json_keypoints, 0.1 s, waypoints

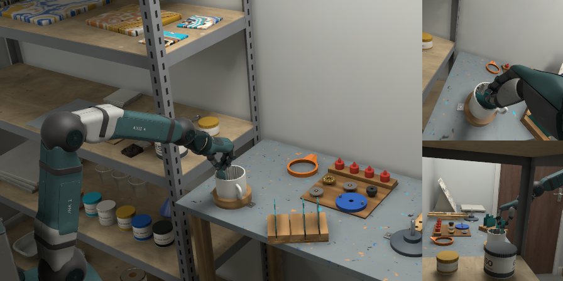R 588 181 125, 10 30 -95, 99 -8 8, 0, tips 15 41 124, 23 54 125, 7 53 125. Base. Camera -123 -1326 1074, 37 81 -46, 88 -46 -10
{"arm": {"points": [576.2, 144.6, 238.9, 578.4, 181.5, 124.3, 598.2, 180.0, 125.9], "thumb": [15.4, 41.3, 124.0], "index": [23.4, 54.3, 125.1], "middle": [7.0, 53.5, 125.2]}, "base": [0.0, 0.0, 0.000]}

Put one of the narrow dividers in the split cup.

{"arm": {"points": [576.2, 144.3, 221.1, 578.4, 181.3, 106.5, 598.3, 179.8, 108.1], "thumb": [16.1, 54.4, 118.9], "index": [22.8, 48.6, 122.8], "middle": [6.1, 47.6, 122.1]}}
